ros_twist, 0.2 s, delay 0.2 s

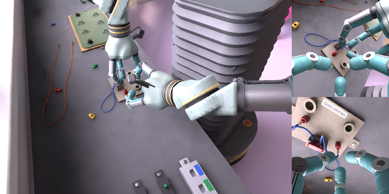R 467 -109 82, 13 3 -99, 39 92 8, 20, tips 0 -18 147, 16 9 147, -16 9 146. L 491 -26 111, -5 -88 -47, -37 -42 83, 30, tips 0 23 132, 20 -11 132, -20 -11 132. Base. Camera 753 303 527, -44 -50 -74, -68 73 -8

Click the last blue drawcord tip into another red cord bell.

right_twist: {linear: {x: -0.012, y: -0.059, z: 0.136}, angular: {x: 0.00, y: 0.00, z: 0.00}}
right_gripper: {position: 0.020}
right_thumb: {thumb_x: 0.000, thumb_y: 0.000, thumb_z: 0.000}
right_index: {index_x: 0.000, index_y: 0.000, index_z: 0.000}
right_middle: {middle_x: 0.000, middle_y: 0.000, middle_z: 0.000}
left_twist: {linear: {x: 0.003, y: 0.013, z: 0.018}, angular: {x: 0.00, y: 0.00, z: 0.00}}
left_gripper: {position: 0.030}
left_thumb: {thumb_x: 0.000, thumb_y: 0.000, thumb_z: 0.000}
left_index: {index_x: 0.000, index_y: 0.000, index_z: 0.000}
left_middle: {middle_x: 0.000, middle_y: 0.000, middle_z: 0.000}
cmd_vel: {linear: {x: 0.000, y: 0.000}, angular: {z: 0.00}}
